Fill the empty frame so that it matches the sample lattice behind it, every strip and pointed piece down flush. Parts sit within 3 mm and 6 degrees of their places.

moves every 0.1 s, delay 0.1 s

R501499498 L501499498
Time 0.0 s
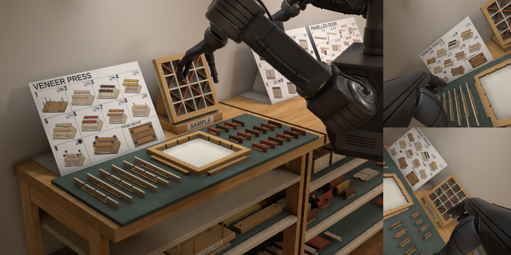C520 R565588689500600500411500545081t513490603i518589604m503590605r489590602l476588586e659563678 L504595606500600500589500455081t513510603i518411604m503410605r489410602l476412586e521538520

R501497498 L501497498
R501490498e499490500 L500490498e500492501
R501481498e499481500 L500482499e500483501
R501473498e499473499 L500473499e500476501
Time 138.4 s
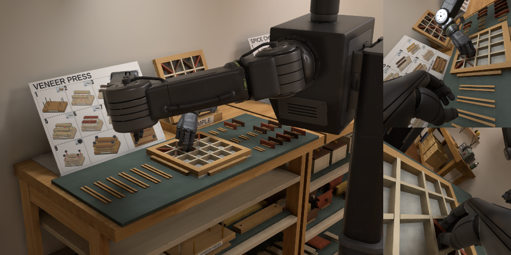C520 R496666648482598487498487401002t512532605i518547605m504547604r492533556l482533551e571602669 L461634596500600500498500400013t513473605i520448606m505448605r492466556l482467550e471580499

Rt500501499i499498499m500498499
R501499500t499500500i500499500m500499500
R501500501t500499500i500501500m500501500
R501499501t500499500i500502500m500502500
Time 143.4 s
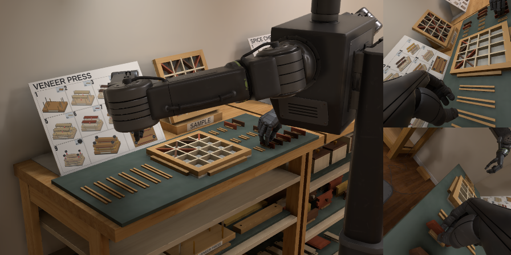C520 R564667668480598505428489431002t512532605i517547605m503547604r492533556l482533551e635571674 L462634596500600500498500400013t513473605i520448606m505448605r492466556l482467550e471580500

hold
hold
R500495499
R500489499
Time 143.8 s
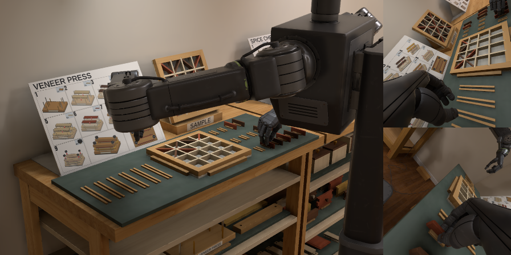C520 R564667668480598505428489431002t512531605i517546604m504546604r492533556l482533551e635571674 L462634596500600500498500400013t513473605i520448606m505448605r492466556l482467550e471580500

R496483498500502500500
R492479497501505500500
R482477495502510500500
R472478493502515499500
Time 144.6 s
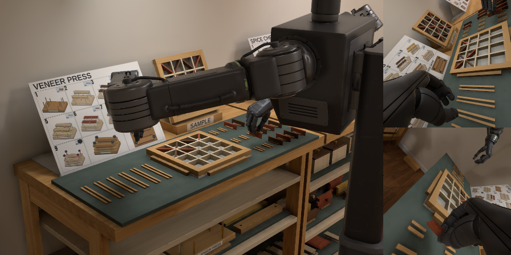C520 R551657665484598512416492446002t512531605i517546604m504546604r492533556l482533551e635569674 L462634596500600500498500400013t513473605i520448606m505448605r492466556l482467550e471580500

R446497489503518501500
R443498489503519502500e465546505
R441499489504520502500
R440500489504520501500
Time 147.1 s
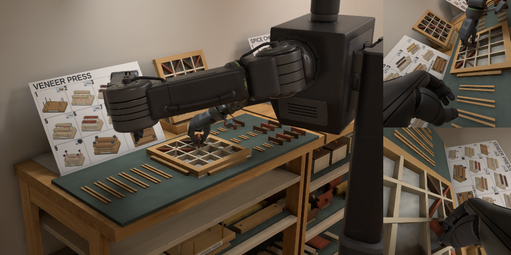C520 R505662656495595532400494502002t512531605i517546604m504546604r492533556l482533551e600612669 L461634596500600500498500400013t513473605i520448606m505448605r492466556l482467550e471580500

R501506502494500500500
R501507501494500500500
R501506501495500500500
R501504500
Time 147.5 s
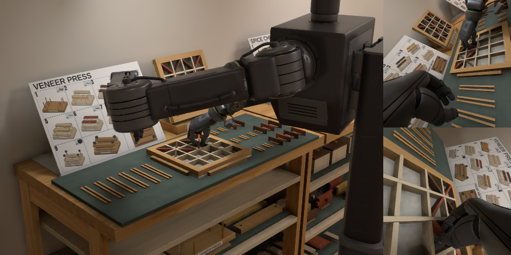C520 R505665656495596526400495502002t511531605i517546604m504546604r492533556l482533551e601611669 L461634596500600500498500400013t513473605i520448606m505448605r492466556l482467550e471580500

hold
hold
hold
Rt500502500i500499500m500498500
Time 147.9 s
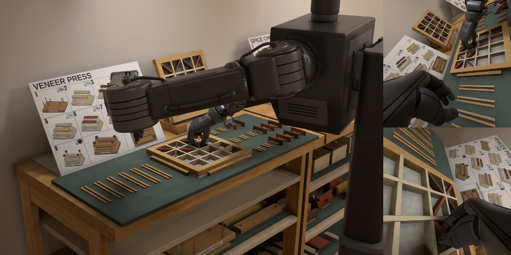C520 R505666656495597523400495502002t511531605i517546604m504546604r492533556l482533551e601611669 L461634596500600500498500400013t513473605i520448606m505448605r492466556l482467550e471580500

Rt500499500i500499500m500499500
R502500500i500501500m500501500
Rt500499500i500502500m500502500
R502496500t500498500i500503500m500503500
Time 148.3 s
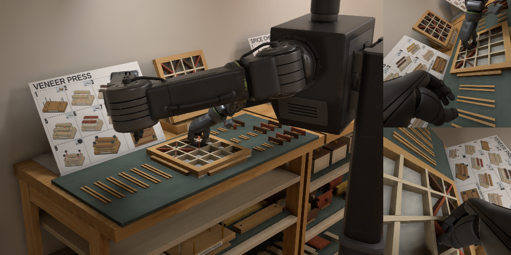C520 R505666657496597523400495502004t511530606i517547604m504546604r492533556l482533551e601611669 L461634596500600500498500400013t513473605i520448606m505448605r492466556l482467550e471580500

R502491499t500497500i500503500m500503500
R503484500500499500500m500503500
R506480501500498500500t501497499i501502500
R515477504500494501500i502501501m501501501
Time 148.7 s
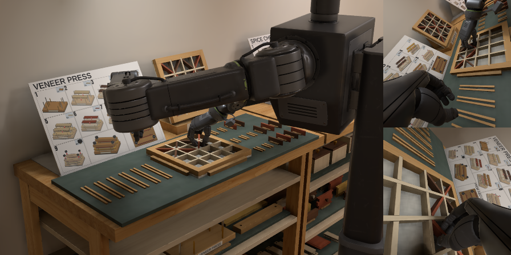C520 R506663657496597523400495502010t511527606i517550604m504550604r492533556l482533551e602610670 L461634596500600500498500400013t513473605i520448606m505448605r492466556l482467550e471580500

R526478506499491501500t501499499
R540484510499487501500i502500501m501501501
R551492513498484500500t500501500i501500500
R557497515498482500500
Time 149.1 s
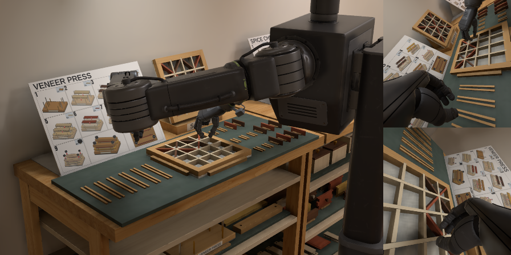C520 R513656659492597522400494493013t512526605i519551605m505551605r492533556l482533551e610602674 L461634596500600500498500400013t513473605i520448606m505448605r492466556l482467550e471580500

R559499516498482500500
R559500517498482500500i500501500
R558500516497482500500
R553500515498484501500
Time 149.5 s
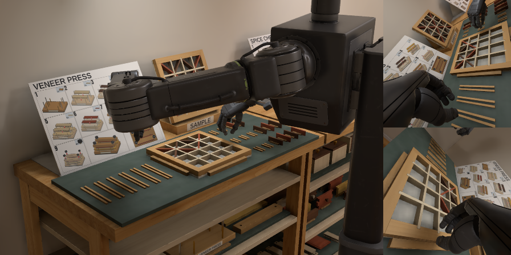C520 R533656664488598518404494471012t512527605i520551605m505552605r492533556l482533551e626584676 L462634596500600500498500400013t513473605i520448606m505448605r492466556l482467550e471580500

R548501514498486501500
R544502514499488501500
R544505514499488500500
R545507514499487500500
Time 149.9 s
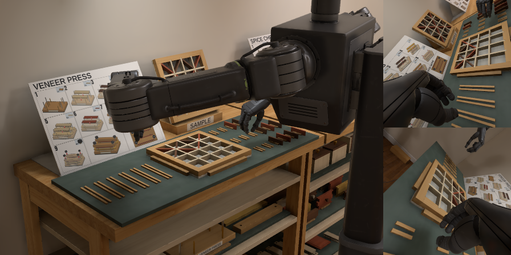C520 R550656669485598513411492454012t512527605i520552605m505552605r492533556l482533551e635570674 L462634596500600500498500400013t513473605i520448606m505448605r492466556l482467550e471580500

R544508513499485501500
R542508513498484502500
R535508510498485502500
R526507507499487501500
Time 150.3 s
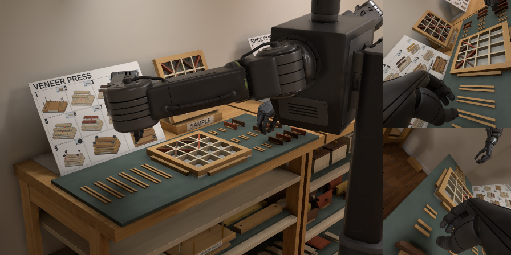C520 R565659673482598509420491440012t512527605i520552605m505552605r492533556l482533551e639564672 L462634596500600500498500400013t513473605i520448606m505448605r492466556l482467550e471580500

R516504504500491500500
R508502501
hold
hold
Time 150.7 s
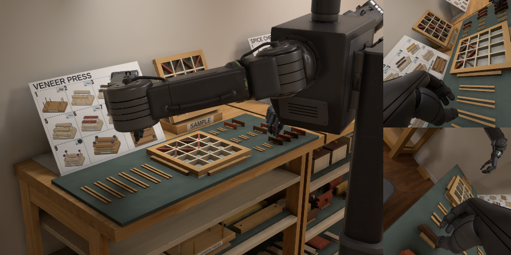C520 R572661676480598506428490431012t512527605i520552605m505552605r492533556l482533551e639564672 L462634596500600500498500400013t513473605i520448606m505448605r492466556l482467550e471580500

hold
R500507498
R500514498499500500500
R500516498
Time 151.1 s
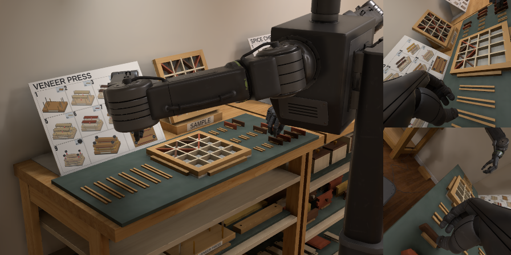C520 R572663675481598506428490431012t512527605i520552605m505552605r492533556l482533551e639565672 L462634596500600500498500400013t513473605i520448606m505448605r492466556l482467550e471580500

R500513498
R500508498
hold
hold
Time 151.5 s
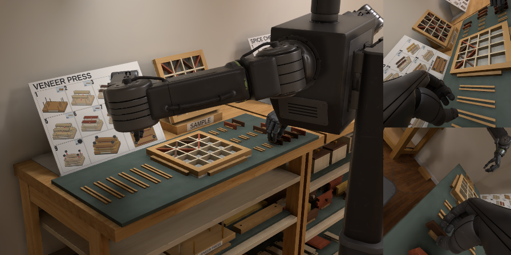C520 R571667675481598505429489431012t512527605i520552605m505552605r492533556l482533551e637568673 L462634596500600500498500400013t513473605i520448606m505448605r492466556l482467550e471580500

hold
Rt500504500i499498500m499498500
Rm499497499
Rt501505500i499498500m499497499
Rt501505499i499497500m499496499
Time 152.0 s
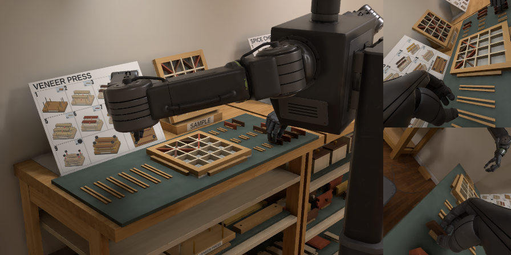C520 R571667675481598505428489431009t512529605i519551605m504550605r492533556l482533551e637569673 L462634596500600500498500400013t513473605i520448606m505448605r492466556l482467550e471580500

Rt501506499i499497499
Rt501508498i499496499m500497499
Rt501508498i500496499m500496499
Rt500508498m500496498
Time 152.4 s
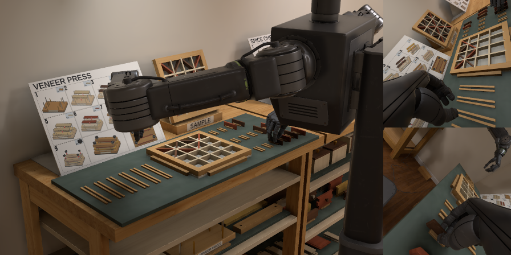C520 R572667675481598505428489431004t513531605i518548605m503548604r492533556l482533551e637569673 L462634596500600500498500400013t513473605i520448606m505448605r492466556l482467550e471580500

Rt500509498i500496499m500496498
Ri500496499m501496498
Ri499496498m501496498
Rt499508497i499496498
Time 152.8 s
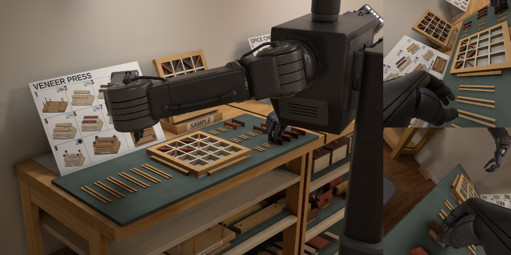C520 R572667675481598505428489431003t512531605i518546605m503546604r492533556l482533551e637569673 L462634596500600500498500400013t513473605i520448606m505448605r492466556l482467550e471580500

hold
hold
R500494499
R500489499
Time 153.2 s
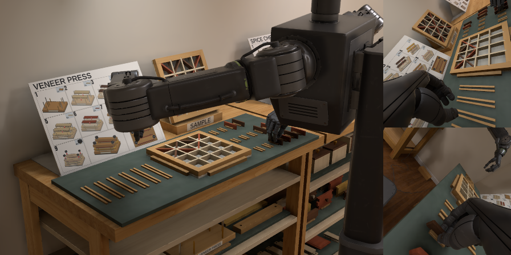C520 R572667675481598505428489431002t512531605i517546604m504546604r492533556l482533551e637569673 L462634596500600500498500400013t513473605i520448606m505448605r492466556l482467550e471580500

R496483498501498500500
R490480497501494501500
R478477495502488501500
R466477493502482502500
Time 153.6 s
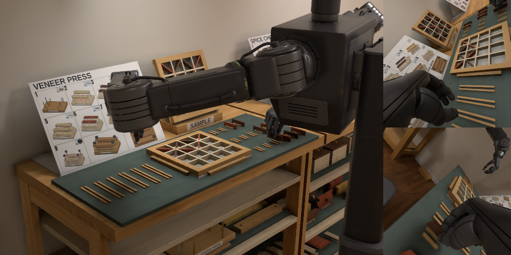C520 R570662675480598505430490429002t512531605i517546604m504546604r492533556l482533551e638566672 L462634596500600500498500400013t513473605i520448606m505448605r492466556l482467550e471580500

R452482492502479502500
R442487490502478502500
R436493489503478502500e456537516
R434496488503478502500
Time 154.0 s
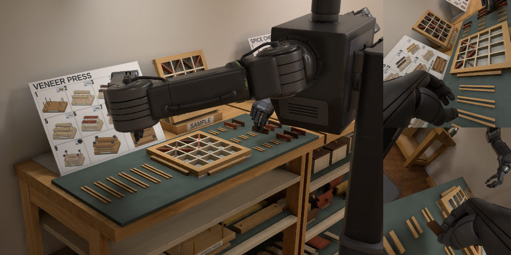C520 R555656672477597502449490415002t512531605i517546604m504546604r492533556l482533551e632573675 L462634596500600500498500400013t513473605i520448606m505448605r492466556l482467550e471580500

R433498488504478503500
R434501488503478503500
R439504489503478503500
R448506490503479502500
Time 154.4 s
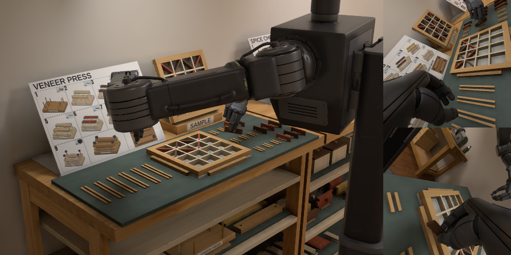C520 R532656669474597499473492404002t512531605i517546604m504546604r492533556l482533551e613585680 L461634596500600500498500400013t513473605i520448606m505448605r492466556l482467550e471580500

R461506492503482502500
R474506494503486502500
R487503497
R495501498501496501500
